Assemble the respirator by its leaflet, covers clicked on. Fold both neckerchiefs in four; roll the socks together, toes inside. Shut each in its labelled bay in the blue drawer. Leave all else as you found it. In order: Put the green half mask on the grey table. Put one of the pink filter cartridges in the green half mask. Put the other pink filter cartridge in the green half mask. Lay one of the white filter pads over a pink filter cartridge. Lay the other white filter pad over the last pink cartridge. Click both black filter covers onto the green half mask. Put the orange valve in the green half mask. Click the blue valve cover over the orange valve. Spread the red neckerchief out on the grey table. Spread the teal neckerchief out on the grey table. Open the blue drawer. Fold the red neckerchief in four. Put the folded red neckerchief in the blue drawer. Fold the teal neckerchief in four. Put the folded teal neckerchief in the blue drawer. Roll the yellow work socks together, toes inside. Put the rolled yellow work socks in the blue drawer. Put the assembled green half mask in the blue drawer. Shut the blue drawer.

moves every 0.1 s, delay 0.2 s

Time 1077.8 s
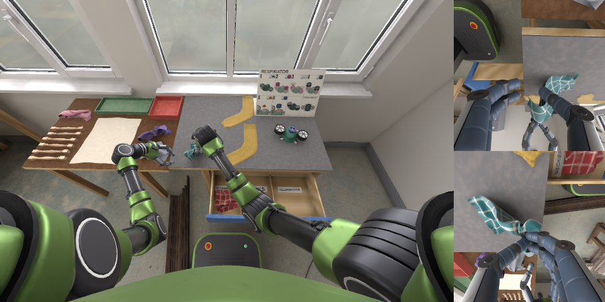C558 R464680364472596501507503400000t500492645i512504646m488505647e532647279 L427690356565576505503491600029t500524645i512478647m488478646e435655262 E500557

L505496498499498488500
L505496497499498488500
L505496497499498488500
L505496498499498488500
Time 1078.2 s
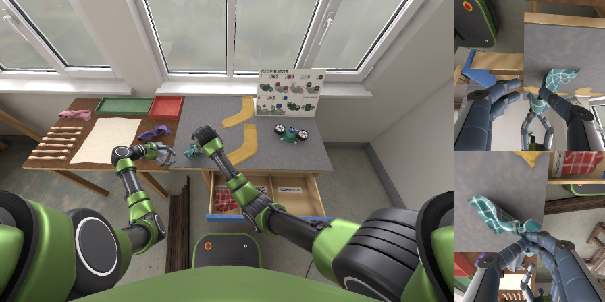C558 R464680364472596501507503400000t500492645i512504646m488505647e532647279 L428689356575566506499493600029t500524645i512478647m488478646e434654263 E500557

L505496498499498488500
L504496498498498488500
L504496498498497488500
L505496498499497488500
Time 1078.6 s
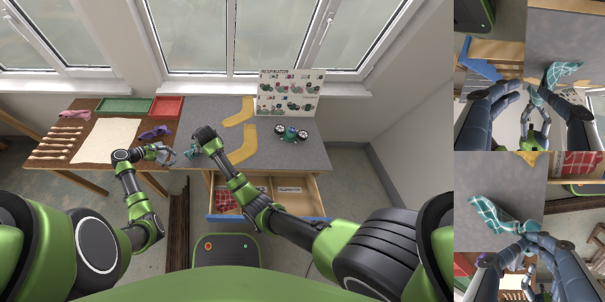C558 R464680364472596501507503400000t500492645i512504646m488505647e532647279 L430688356583555506496495600029t500524645i512478647m488478646e433654263 E500557

L506496498499498488500
L507497498499498488500
L512499498499498489500
L518502499499498490500
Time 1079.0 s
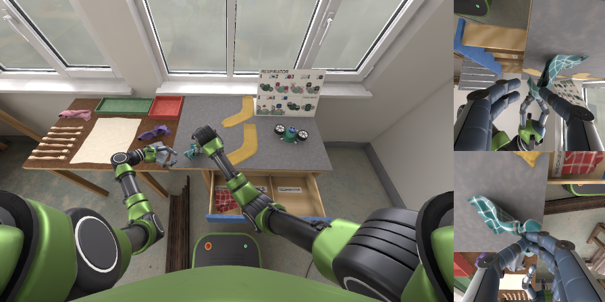C558 R464680364472596501507503400000t500492645i512504646m488505647e532647279 L432686355590543508492497600029t500524645i512478647m488478646e433654263 E500557

L524505500499499493500
L525506500499499496500
L522506500
L517505500
